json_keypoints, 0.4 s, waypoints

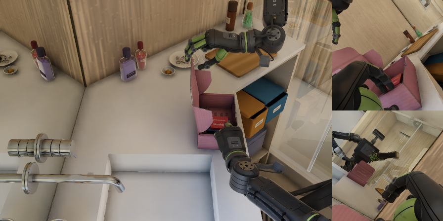R 526 -17 1125, 67 7 -74, 73 8 67, 36, tips 15 21 124, 24 72 125, 6 72 126, -10 40 66, -22 39 59. L 398 86 912, 16 -58 -80, -19 77 -60, 28, tips 15 -26 124, 24 -68 125, 6 -70 125, -10 -40 66, -21 -39 60. Base. Camera 456 831 1715, 13 -72 -68, -98 -18 0
{"right": {"points": [445.5, -26.3, 1213.6, 505.5, -19.6, 1106.3, 546.4, -15.3, 1143.8], "thumb": [15.1, 21.4, 124.4], "index": [23.6, 72.1, 125.3], "middle": [6.2, 72.0, 125.5], "ring": [-9.8, 40.0, 66.3], "little": [-21.6, 38.6, 59.2]}, "left": {"points": [379.2, 156.3, 1007.7, 393.2, 104.7, 897.6, 402.5, 67.7, 926.5], "thumb": [15.1, -26.0, 124.3], "index": [24.0, -68.0, 125.5], "middle": [6.4, -69.9, 124.7], "ring": [-9.9, -40.1, 66.1], "little": [-21.3, -39.1, 59.6]}, "base": [0.0, 0.0, 0.000]}

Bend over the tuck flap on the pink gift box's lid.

{"right": {"points": [439.3, -28.9, 1175.1, 509.3, -21.9, 1073.9, 546.7, -18.4, 1115.5], "thumb": [15.3, 21.7, 124.1], "index": [23.6, 71.9, 125.2], "middle": [6.3, 72.2, 124.7], "ring": [-9.8, 40.1, 66.4], "little": [-21.4, 38.5, 59.1]}, "left": {"points": [379.8, 154.7, 999.9, 393.3, 103.2, 890.2, 401.9, 69.2, 915.8], "thumb": [15.3, -26.0, 124.3], "index": [23.0, -65.6, 125.5], "middle": [6.3, -62.7, 125.8], "ring": [-10.0, -40.2, 66.0], "little": [-20.6, -39.0, 59.7]}}
